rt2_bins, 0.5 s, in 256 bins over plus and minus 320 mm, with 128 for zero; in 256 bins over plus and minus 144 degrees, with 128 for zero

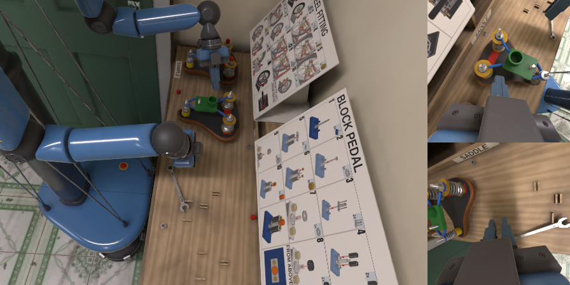R 443 -124 101, 28 33 -90, 6 -94 -33, 15. L 496 134 127, 22 -53 -82, -96 -28 -7, 0. Base. Camera 432 -544 865, 7 52 -85, 99 3 11

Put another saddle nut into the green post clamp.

0 108 76 125 112 137 156 195 129 123 108 118 128 138 254 128 128 128
